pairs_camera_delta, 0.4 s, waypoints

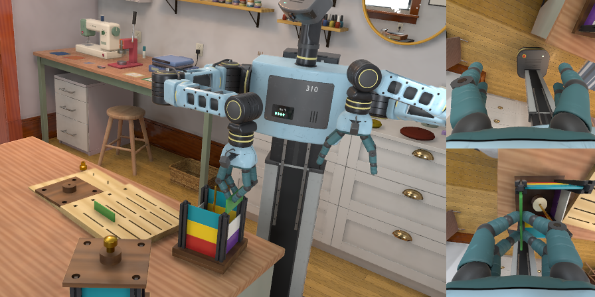R 31 111 1161, -8 93 36, -89 -22 39, 0, tips 19 -6 130, 19 8 131, -19 8 130, -19 -6 130. L 311 33 1182, -8 93 36, -96 -18 24, 112, tips 19 66 131, 19 -66 131, -19 -66 131, -19 66 131. Base. Camera 712, 8 -93 -36

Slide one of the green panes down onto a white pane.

R: position x=-3 y=+35 z=+14 thumb thumb_x=+0 thumb_y=+17 thumb_z=-10 index index_x=+0 index_y=-30 index_z=-20 middle middle_x=+0 middle_y=-28 middle_z=-18 ring ring_x=+0 ring_y=+27 ring_z=-19 | L: position x=+0 y=+0 z=+0 rotation rx=-0.1 ry=+0.0 rz=+0.0 | base forward=+0 left=+0 turn_left=+0.0
